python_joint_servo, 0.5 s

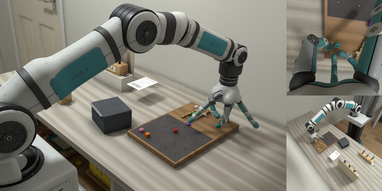R joints 9 58 56 0 66 -49, 757 -116 52, 0 0 -100, 77 64 0, 21, tips 0 -19 132, 112 -37 129, 11 15 132, -11 15 132, -111 -36 131. Torso joints 615. Base. Camera -110 -565 622, 64 62 -46, 71 -70 3
arm.servo_j([0.166, 1.012, 0.983, 0.000, 1.143, -0.863])
arm.gripper.move(0.021)
arm.move_thumb(0.000, -0.019, 0.132)
arm.move_index(0.112, -0.037, 0.129)
arm.move_middle(0.011, 0.015, 0.132)
arm.move_ring(-0.011, 0.015, 0.132)
arm.move_little(-0.111, -0.036, 0.131)
torso.move(0.615)
base.move(0.000, 0.000, 0.000)

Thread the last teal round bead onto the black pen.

arm.servo_j([0.155, 1.038, 1.008, 0.000, 1.091, -0.851])
arm.move_index(0.112, -0.036, 0.130)
arm.move_middle(0.012, 0.016, 0.132)
arm.move_little(-0.113, -0.037, 0.129)
